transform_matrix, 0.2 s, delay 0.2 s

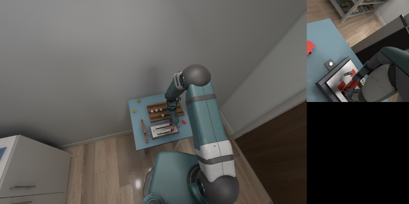R 408 154 60, 0 17 -99, -80 -59 -10, 6, tips 16 32 124, 17 59 125, 7 45 63. Base. Head 14 56. Camera 9 191 899, 54 14 -83, 25 -97 0
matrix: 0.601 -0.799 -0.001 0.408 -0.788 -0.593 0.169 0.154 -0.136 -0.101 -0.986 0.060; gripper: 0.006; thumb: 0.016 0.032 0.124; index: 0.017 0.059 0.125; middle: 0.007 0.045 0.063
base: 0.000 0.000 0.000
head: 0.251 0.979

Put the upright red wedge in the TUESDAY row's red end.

matrix: 0.596 -0.803 0.008 0.407 -0.793 -0.587 0.163 0.155 -0.126 -0.103 -0.987 0.060; gripper: 0.000; thumb: 0.019 0.046 0.119; index: 0.019 0.045 0.120
